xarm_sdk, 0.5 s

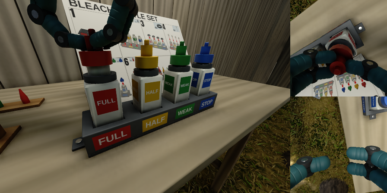R 358 -260 254, 1 1 -100, 94 34 1, 20, tips 0 -19 129, 12 18 131, -12 18 131. L 340 66 146, -3 -11 -99, 10 99 -11, 10, tips 0 16 129, 12 -11 131, -12 -12 131. Base. Head 0 25. Camera 188 0 147, 91 0 -42, 0 -100 0
right.set_servo_cartesian([358.5, -259.9, 253.9, 179.5, -0.4, 110.0])
right.set_gripper_position(136)
right.move_thumb(0.0, -19.3, 129.5)
right.move_index(11.5, 17.9, 130.9)
right.move_middle(-11.5, 18.2, 130.8)
left.set_servo_cartesian([339.7, 65.8, 146.0, -173.6, -0.9, 174.0])
left.set_gripper_position(69)
left.move_thumb(0.0, 15.8, 129.0)
left.move_index(11.5, -11.3, 131.0)
left.move_middle(-11.5, -11.9, 130.8)
base.move(0.0, 0.0, 0.0)
head.move(0.0, 24.5)

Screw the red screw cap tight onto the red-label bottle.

right.set_servo_cartesian([358.4, -260.0, 254.2, 179.5, -0.4, 110.0])
right.move_thumb(0.0, -19.2, 129.5)
right.move_index(11.5, 18.0, 130.8)
right.move_middle(-11.5, 18.3, 130.7)
left.set_servo_cartesian([339.8, 66.3, 142.3, -173.6, -0.9, 163.2])
left.set_gripper_position(0)
left.move_thumb(0.0, 3.8, 122.7)
left.move_index(11.5, 0.7, 123.9)
left.move_middle(-11.5, -1.0, 124.7)
